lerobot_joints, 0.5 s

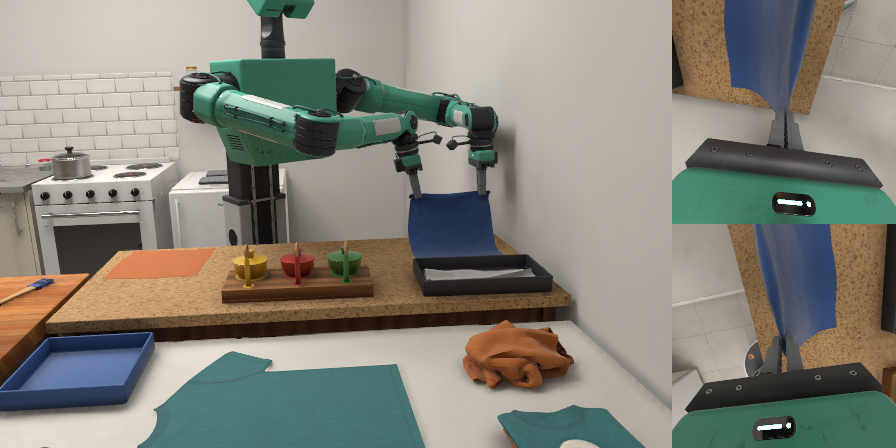R joints 77 -16 -94 91 -113 83 51, 382 274 157, 14 16 -98, 83 -56 3, 8. L joints 42 74 -48 115 75 -89 92, 486 438 159, 4 2 -100, -83 55 -2, 2. Torso joints 753. Base. Camera 1605 -915 503, -78 57 -25, 59 80 -3
{"right_j1.pos": 77.3, "right_j2.pos": -15.8, "right_j3.pos": -94.0, "right_j4.pos": 91.0, "right_j5.pos": -113.0, "right_j6.pos": 83.1, "right_j7.pos": 51.4, "right_grip.pos": 7, "left_j1.pos": 41.7, "left_j2.pos": 74.2, "left_j3.pos": -47.6, "left_j4.pos": 114.8, "left_j5.pos": 74.7, "left_j6.pos": -89.3, "left_j7.pos": 92.2, "left_grip.pos": 2, "t1.pos": 752.8, "forward.pos": 0.0, "left.pos": 0.0, "turn_left.pos": 0.0}

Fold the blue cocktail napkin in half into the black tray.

{"right_j1.pos": 84.1, "right_j2.pos": -13.7, "right_j3.pos": -87.0, "right_j4.pos": 92.9, "right_j5.pos": -106.8, "right_j6.pos": 89.0, "right_j7.pos": 49.3, "right_grip.pos": 5, "left_j1.pos": 50.8, "left_j2.pos": 69.7, "left_j3.pos": -43.6, "left_j4.pos": 113.9, "left_j5.pos": 79.1, "left_j6.pos": -101.0, "left_j7.pos": 93.7, "left_grip.pos": 2, "t1.pos": 752.8, "forward.pos": -0.1, "left.pos": 0.0, "turn_left.pos": 0.0}
